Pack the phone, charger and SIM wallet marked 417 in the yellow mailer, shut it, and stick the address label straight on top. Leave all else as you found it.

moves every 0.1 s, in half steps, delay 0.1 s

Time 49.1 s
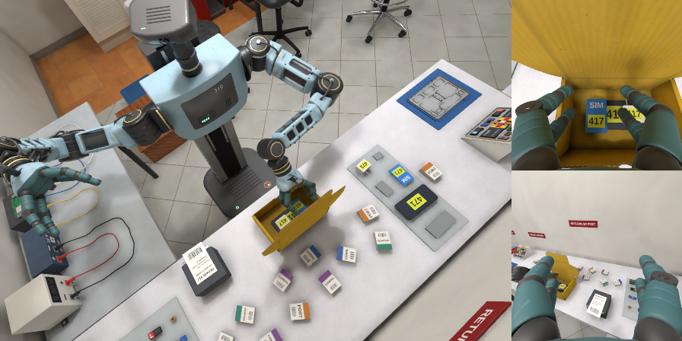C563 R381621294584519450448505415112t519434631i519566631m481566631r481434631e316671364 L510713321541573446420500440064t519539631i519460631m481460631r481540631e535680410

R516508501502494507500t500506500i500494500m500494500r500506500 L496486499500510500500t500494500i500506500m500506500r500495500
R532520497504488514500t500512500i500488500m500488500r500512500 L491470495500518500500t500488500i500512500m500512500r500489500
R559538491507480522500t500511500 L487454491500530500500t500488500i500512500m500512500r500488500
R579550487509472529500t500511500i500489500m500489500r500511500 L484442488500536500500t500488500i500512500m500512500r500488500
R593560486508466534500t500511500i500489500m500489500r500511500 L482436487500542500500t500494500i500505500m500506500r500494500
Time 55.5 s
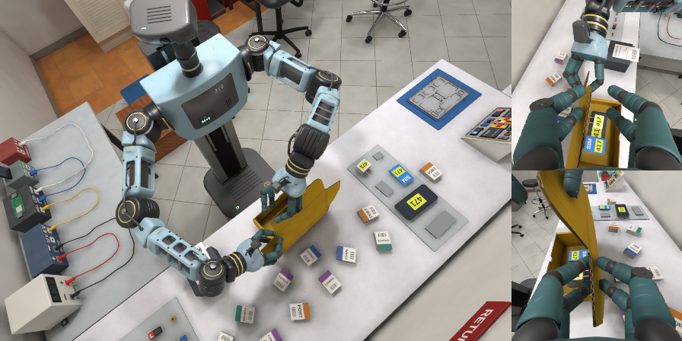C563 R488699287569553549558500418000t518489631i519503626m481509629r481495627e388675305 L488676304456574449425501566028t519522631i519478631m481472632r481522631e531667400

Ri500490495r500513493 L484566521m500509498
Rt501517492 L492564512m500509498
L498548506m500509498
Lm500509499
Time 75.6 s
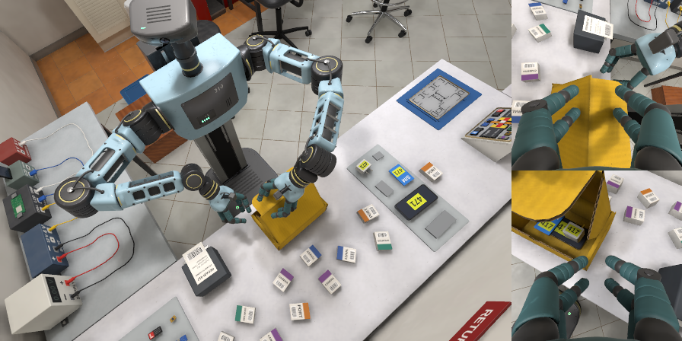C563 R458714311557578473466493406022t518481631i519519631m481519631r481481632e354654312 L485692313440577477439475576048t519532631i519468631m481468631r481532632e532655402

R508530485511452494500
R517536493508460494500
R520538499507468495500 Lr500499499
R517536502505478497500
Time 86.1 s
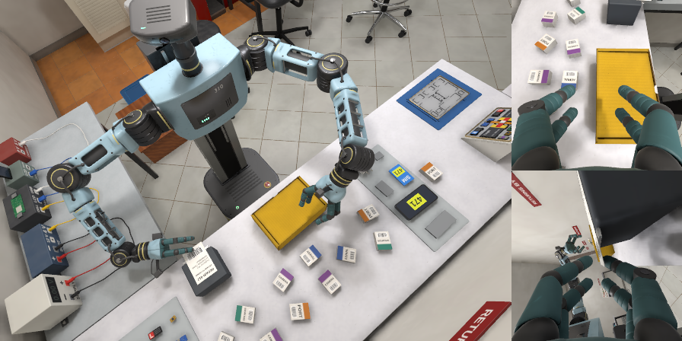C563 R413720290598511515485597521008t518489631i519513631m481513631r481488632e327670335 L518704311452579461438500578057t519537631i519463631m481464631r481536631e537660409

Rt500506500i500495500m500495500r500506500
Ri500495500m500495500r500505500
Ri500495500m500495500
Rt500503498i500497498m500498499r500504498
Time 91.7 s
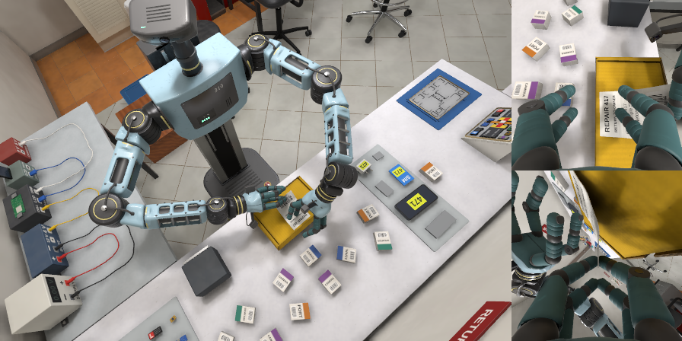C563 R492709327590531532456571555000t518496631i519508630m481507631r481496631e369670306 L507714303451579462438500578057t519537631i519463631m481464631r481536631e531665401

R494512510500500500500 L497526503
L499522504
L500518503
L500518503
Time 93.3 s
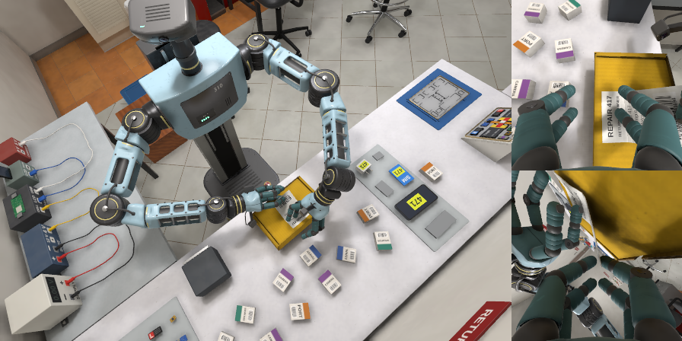C563 R492710328590531532456571555007t518490631i519513631m481512631r481490631e369672307 L507717303451579463438498578057t519537631i519463631m481464631r481535631e530667400

Ri500512499r500493500 Lr500504502
hold
Ri500506500
Ri500504500
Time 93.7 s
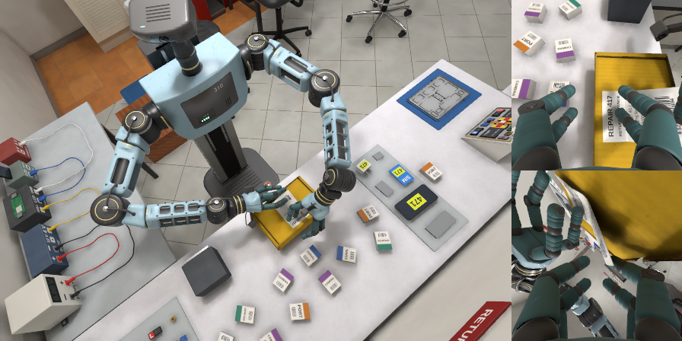C563 R492710328590531532456571555023t518483631i519522630m481516631r481483631e369672306 L507717303451579463438498578057t519537631i519463631m481464631r481535631e530667400

R498498506i500502501
R496498507 Lr500504502
R495496509i500500501
R495496512
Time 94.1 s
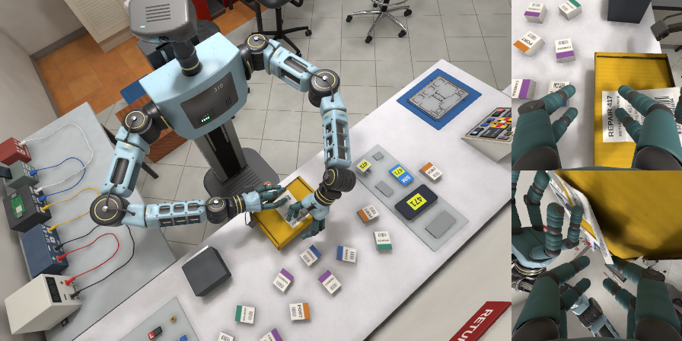C563 R492710328590531532456571555023t518483631i519523631m481517631r481483631e369672307 L507717303451579463438498578057t519537631i519463631m481464631r481535631e530667400

R495496512i500500501
R495496512 Lr500504501
R494494513
R494494513i500502500 Lr500504501
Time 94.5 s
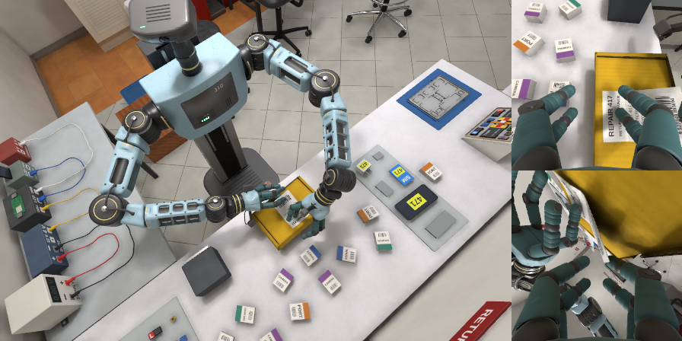C563 R491710329590531532456571555020t518483631i519520631m481517631r481483631e368671307 L507717303451579463438498578057t519537631i519463631m481464631r481537631e531667400

R494494513i500501500
R495496509i500496500
R495498509 Lr500504501
R494498510
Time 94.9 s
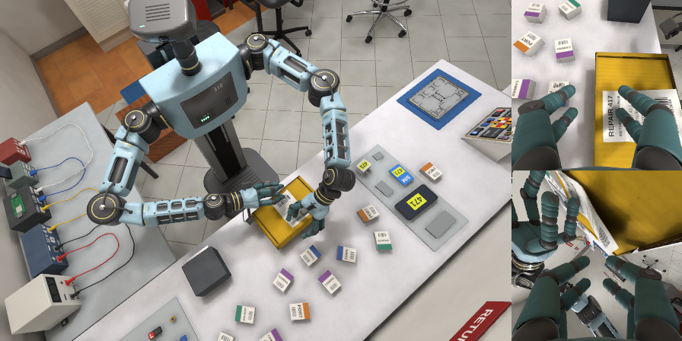C563 R490709331590531532456571555020t518483631i519520631m481517631r481483631e368671307 L507717303451579463438498578057t519537631i519463631m481464631r481536631e530667400

R494496510
R492494512
R491494513
R488494516
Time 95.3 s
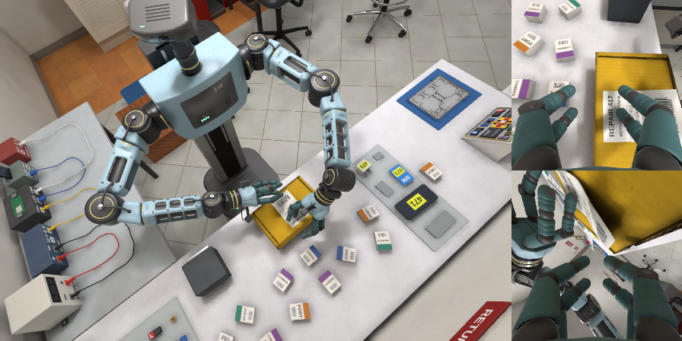C563 R488709332590531532456571555018t518483631i519517631m481517631r481483631e367670307 L507717303451579463438498578057t519537631i519463631m481464631r481537631e530667400

R487494518 Lr500503501
R488494519
R491496513
R495498509
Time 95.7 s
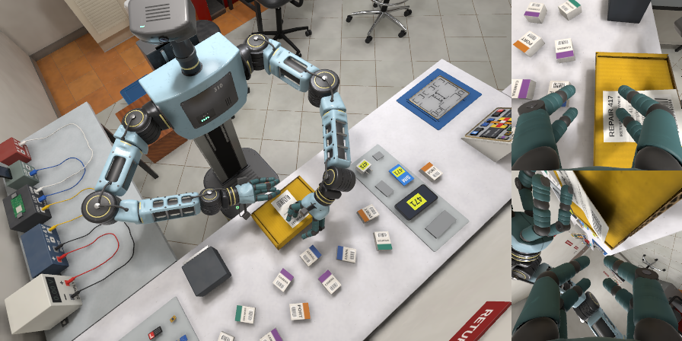C563 R486708335590531532456571555018t518483631i519517631m481517631r481483631e365668307 L507717303451579463438498578057t519537631i519463631m481464631r481536631e530667400

R499498504
hold
hold
R482484502t500494500i500506500m500506500r500494500 L499504501
R458470502t500484500i500516500m500516500r500484500 L499490504494502495500r500502501
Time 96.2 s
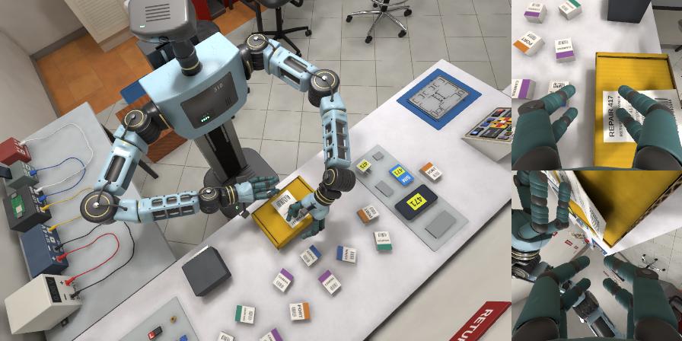C563 R486707336590531532456571555018t518483631i519517631m481517631r481483631e364667307 L507717303451579463438498578057t519537631i519463631m481464631r481537631e530667400

R424460486t500485500 L488480516485502487500
R398458470m500511500e429490528 L478472531473502479500e543466560
R380462457 L468476541475500480500r500500501
R377464452 L467490543r500498500
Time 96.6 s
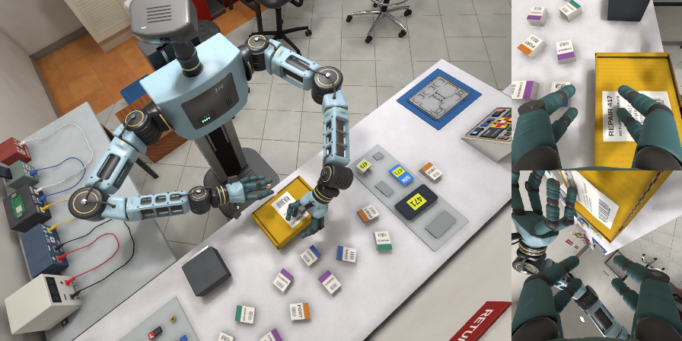C563 R475703333590531532456571555048t518468631i519532632m481532631r481468631e349664314 L505715305456579457438508578057t519537631i519463631m481464631r481538632e536663406

R391470454 L476508533493500496500r500498499
R414478461 L486520519
R445486475 L495522509
L499516504
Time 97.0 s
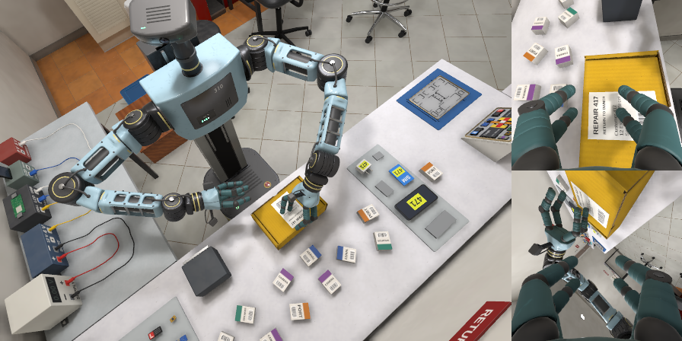C563 R459698326590531532456571556050t518467631i519533632m481533631r481467631e335665324 L502716309459578453439514578057t519537631i519464631m481464631r481536631e538662410

L499512504
R497500500 L500510503
L500500503
L499490504r500502501
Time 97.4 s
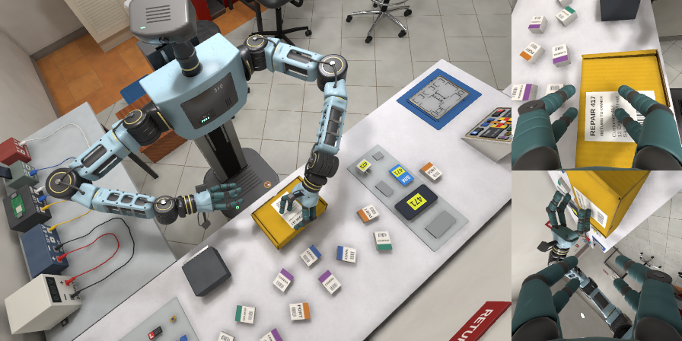C563 R456697325590531532456571555050t518467631i519533632m481533631r481467631e334665326 L501716310458578453439514578057t519537631i519464631m481464631r481534630e538663410

L490484518
L479480530r500503501
L468488541r500501500
L467500543
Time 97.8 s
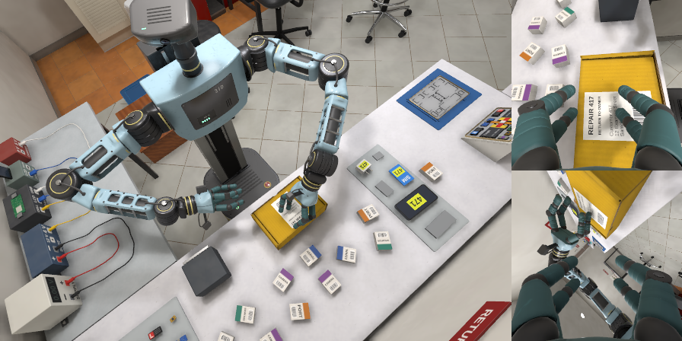C563 R456698325590531532456571555050t518467631i519533632m481533631r481467631e334665326 L500715312458578453439514578057t519537631i519464631m481464631r481537631e539661413

L475514534r500499500
L486520522
L494520510
L498516506
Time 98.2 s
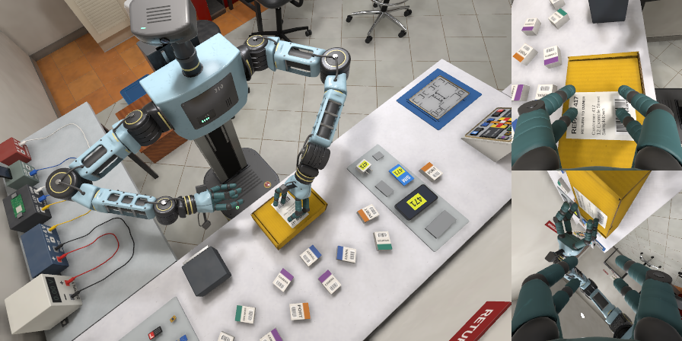C563 R456698325590531532456571555050t518467631i519533632m481533631r481467631e334665326 L496716316459578453439514578057t519537631i519464631m481464631r481536631e540660415

hold
Lr500501500
Lr500503501
hold
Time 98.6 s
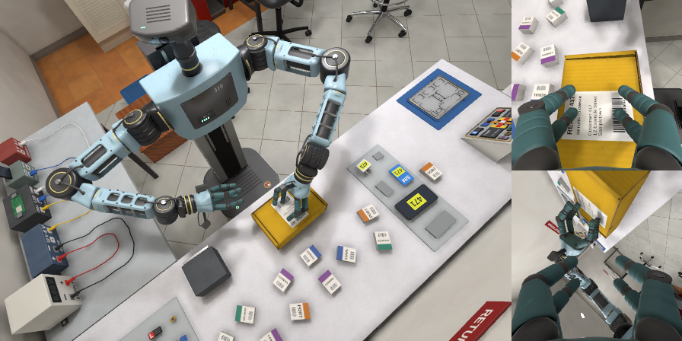C563 R456697325590531532456571555050t518467631i519533632m481533631r481467631e334665326 L496717317458578453439513578057t519537631i519464631m481464631r481533630e540661415

Lr500504501
Lr500504501
L501506501t500505500i500494500m500494500r500511501
L503486503t500511500i500488500m500488500r500520501
L507462507r500523500
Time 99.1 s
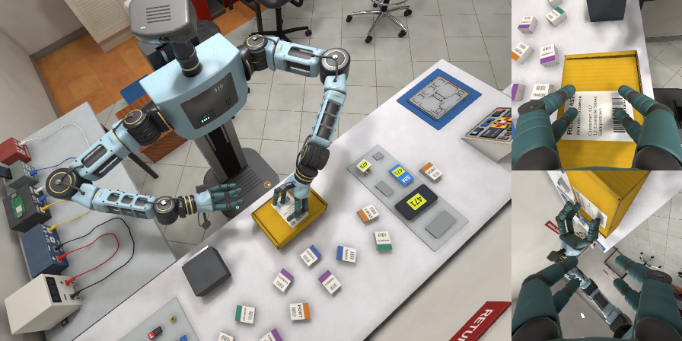C563 R456698325590531532456571555050t518467631i519533632m481533631r481467631e334665325 L496717317458578454439513578062t519539631i519461631m481461631r481534630e540661415

L518436522501498501500i500493500r500523499e509468526
L536418540504494504500r500507499
L557418562507490507500t500501500r500496500
L577426576509486511500r500493501
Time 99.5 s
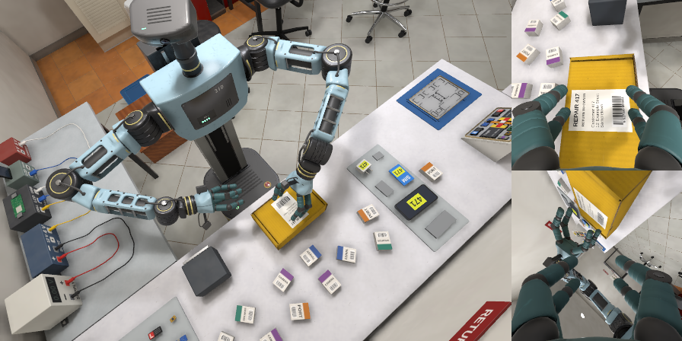C563 R456698325590531532456571555050t518467631i519533632m481533631r481467631e334665326 L498710319458578454438512577079t519547631i519452631m481453631r481556631e542657418

L586434584511484512500
L589440587511484512500r500497500
L577450576510486509500r500498500
L559460560509490508500
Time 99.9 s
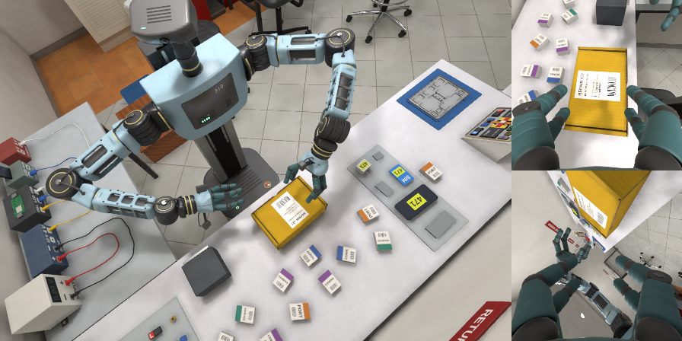C563 R456698325590531532456571555050t518467631i519533632m481533631r481467631e334665326 L511699330458578454431505572079t519548631i519452631m481452631r481550631e545655431

L536474540
hold
hold
hold
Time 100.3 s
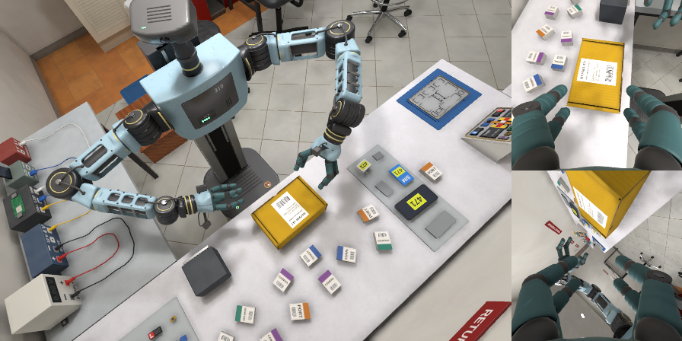C563 R456698325590531532456571555050t518467631i519533632m481533631r481467631e334665326 L518694338457578455428500569079t519548631i519452631m481452631r481549631e546655439

hold
hold
hold
hold
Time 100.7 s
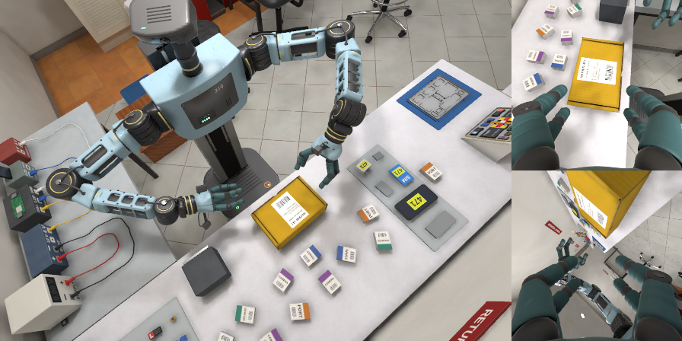C563 R456698325590531532456571555050t518467631i519533632m481533631r481467631e334665326 L518694338457579455428500569079t519548631i519452631m481452631r481549631e546655439

hold
hold
hold
hold
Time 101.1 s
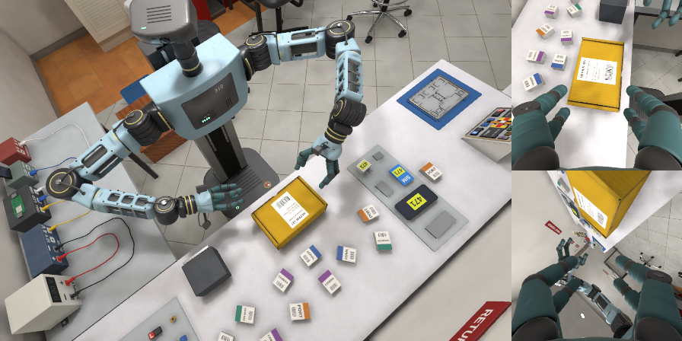C563 R456698325590531532456571555050t518467631i519533632m481533631r481467631e334665326 L518694338457579456428500570079t519548631i519452631m481452631r481549631e546655439

done
